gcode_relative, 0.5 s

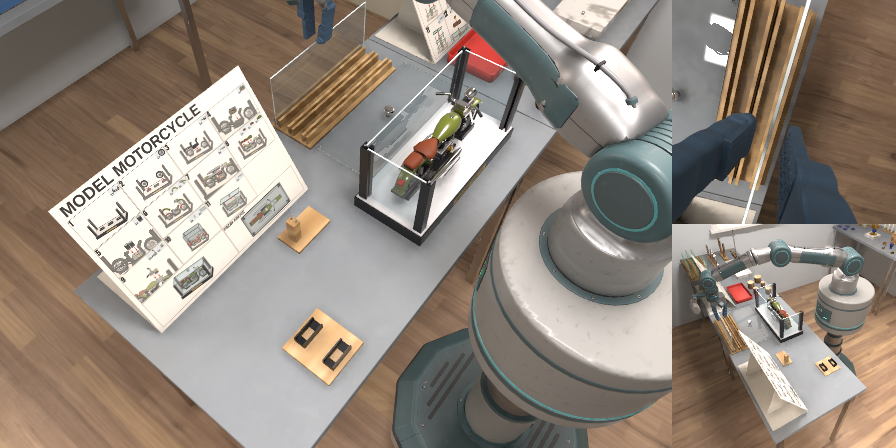R 765 -208 935, -1 0 -100, 100 0 -1, 26. Base. Camera 72 545 1706, 36 -42 -83, -78 -63 -2

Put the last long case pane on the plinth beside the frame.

G91 G1 X-4.7 Y-13.7 Z-36.1
